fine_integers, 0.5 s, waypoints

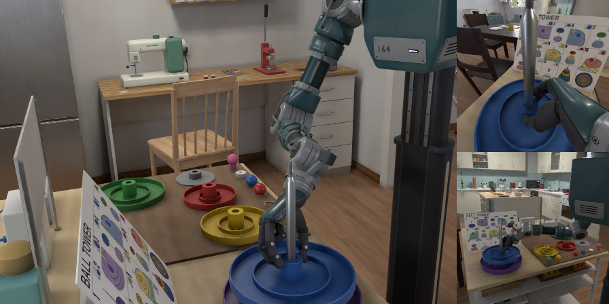R 561 76 104, 23 51 -83, 93 -37 4, 34, tips 16 22 124, 25 73 126, 6 70 126, -10 43 55, -22 42 51. Base. Camera 1191 636 616, -62 -71 -33, -74 67 -5
56064,7613,10445,-22630,-15540,-7250,3406,1622,2210,12443,2465,7251,12583,569,6980,12551,-1015,4339,5549,-2204,4192,5078,0,0,0

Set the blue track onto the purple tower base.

55978,7617,10321,-22653,-15512,-7193,5129,1519,1255,12440,2388,8337,12492,572,8070,12556,-1015,4239,5749,-2159,4172,5103,9,12,0
